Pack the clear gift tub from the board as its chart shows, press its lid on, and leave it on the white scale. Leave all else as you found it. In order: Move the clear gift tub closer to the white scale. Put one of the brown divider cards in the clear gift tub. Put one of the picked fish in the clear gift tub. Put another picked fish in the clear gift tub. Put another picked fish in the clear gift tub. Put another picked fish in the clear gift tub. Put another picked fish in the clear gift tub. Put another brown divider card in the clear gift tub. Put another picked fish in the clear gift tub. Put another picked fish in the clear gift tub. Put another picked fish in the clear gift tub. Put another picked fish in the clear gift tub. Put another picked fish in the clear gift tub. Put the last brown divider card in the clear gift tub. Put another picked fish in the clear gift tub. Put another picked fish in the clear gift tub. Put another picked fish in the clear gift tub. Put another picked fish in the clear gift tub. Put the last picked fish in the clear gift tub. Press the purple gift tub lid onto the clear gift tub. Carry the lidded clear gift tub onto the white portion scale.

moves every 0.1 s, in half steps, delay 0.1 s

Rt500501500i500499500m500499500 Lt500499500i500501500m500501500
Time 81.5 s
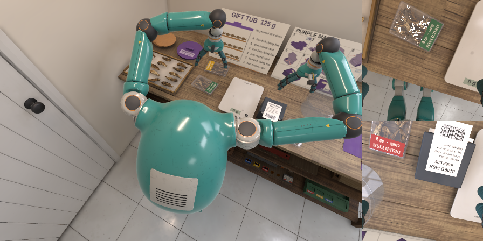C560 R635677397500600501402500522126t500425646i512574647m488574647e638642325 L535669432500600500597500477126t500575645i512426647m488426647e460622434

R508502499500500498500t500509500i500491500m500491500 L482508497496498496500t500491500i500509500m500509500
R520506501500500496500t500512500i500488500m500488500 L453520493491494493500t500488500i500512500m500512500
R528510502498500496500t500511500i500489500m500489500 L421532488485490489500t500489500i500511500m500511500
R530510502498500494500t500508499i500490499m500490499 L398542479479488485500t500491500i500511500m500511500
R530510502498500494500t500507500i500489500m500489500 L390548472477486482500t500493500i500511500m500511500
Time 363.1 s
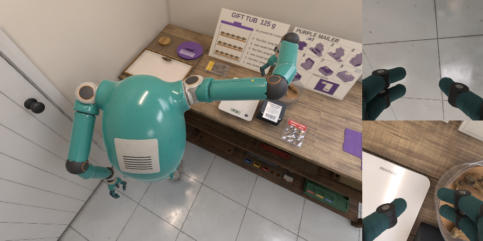C560 R618693436501599512600500494037t500472645i512526646m488528646e584636363 L388835304511595470564516575039t500529646i512472646m488472646e376705313

R388506556498546500500e509494535
R388510556496546500500e511498547
R388512556496548502500e514504561
R388514556498548500500e517514573
R388514556498546498500e518524587
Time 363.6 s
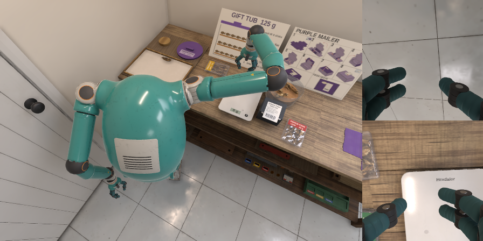C560 R585695452505600507586499449037t500472645i512527646m488527646e586635374 L388835304511595470564516575039t500529646i512472646m488472646e375706313

R388514556498546498500
R388514556500548500500
R388514554500548498500
R388514554500546496500
R388514556500546496500e469540633
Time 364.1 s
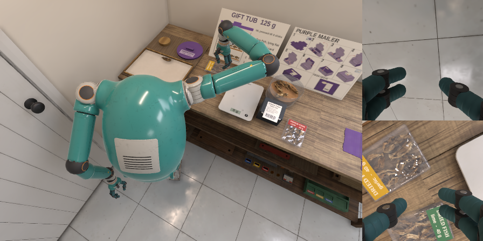C560 R557699465509600503560497420037t500472645i512527646m488527646e588644402 L388835304511595470564517575039t500529646i512472646m488472646e375706313

R388512556500546496500
R388512556500546496500
R388516556502546496500
R388516556502546494500
R386514554502546494500e407500597
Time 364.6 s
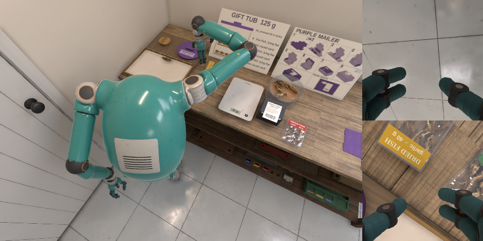C560 R523703482513599497518495402037t500472645i512527646m488527646e574654437 L388835304511595470564517575039t500529646i512472646m488472646e375706313

R388514554504546494500e400484583
R388512556504546494500e391478574
R388514556504544494500e386488564
R392512554504542494500
R401514547504540494500
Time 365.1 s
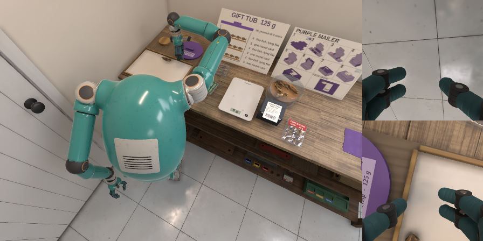C560 R493706496516598492475497403037t500472645i512527646m488527646e545652459 L388835304511595470564517575039t500529646i512472646m488472646e375705313

R424508537504530494500
R450506524504520496500
R477504512504510500500
hold
R500500500
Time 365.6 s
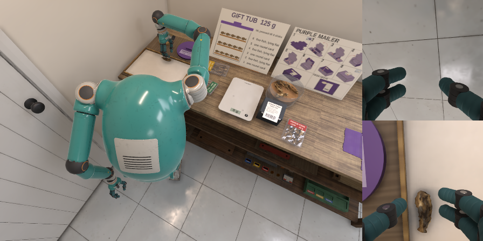C560 R475709504519598490452500412037t500472645i512527646m488527646e524654466 L388835304511595470564516575039t500529646i512472646m488472646e375705313

R500500500500500500500
hold
R500500500
R496504500502500502500t500497500i500502500m500502500
R482522503507502512500
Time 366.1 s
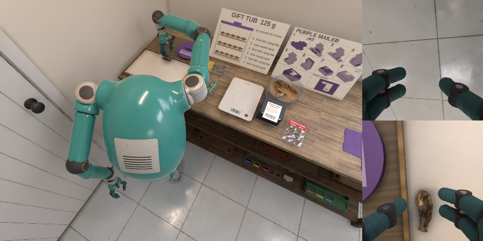C560 R475709505519598490452500412037t500472645i512527646m488527646e524654466 L388835304511595470564517575039t500529646i512472646m488472646e376705313

R472540506509502517500t500498500i500502500
R478548506507502516500
R486542503505502510500
R492524499
R493510492
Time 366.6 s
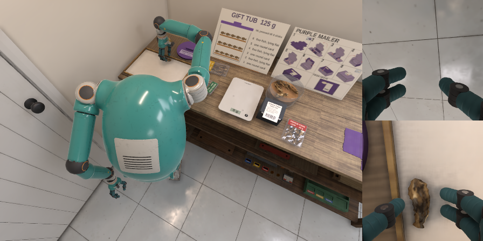C560 R470717506508600495450500413042t500470645i512529646m488529647e526660466 L388835304511595470564517575039t500529646i512472646m488472646e376705313

R495506492
R498512494
R498518496
R500520496
R500514498
